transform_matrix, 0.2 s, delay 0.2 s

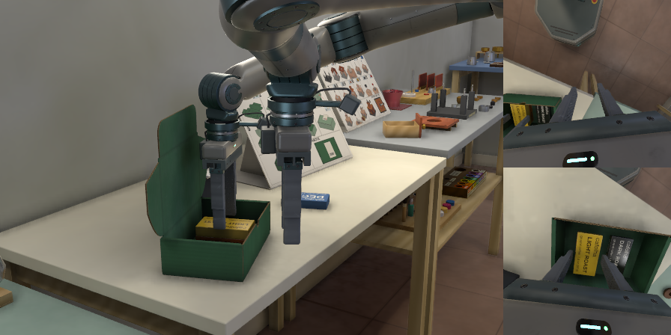R 651 43 843, 0 0 -100, -17 99 0, 70. L 423 279 936, 1 -1 -100, -39 92 -1, 50. Base. Camera 130 1098 1278, 38 -88 -27, -92 -39 -2
right matrix: -0.986 -0.168 0.002 0.651 -0.168 0.986 -0.003 0.043 -0.001 -0.003 -1.000 0.843; gripper: 0.070
left matrix: -0.921 -0.389 0.010 0.423 -0.389 0.921 -0.010 0.279 -0.006 -0.013 -1.000 0.936; gripper: 0.050
base: 0.000 0.000 0.000

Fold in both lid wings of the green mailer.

right matrix: -0.951 -0.308 0.012 0.651 -0.308 0.951 0.008 0.025 -0.014 0.004 -1.000 0.932
left matrix: -0.986 0.162 0.041 0.506 0.161 0.986 -0.041 0.276 -0.048 -0.034 -0.998 0.991
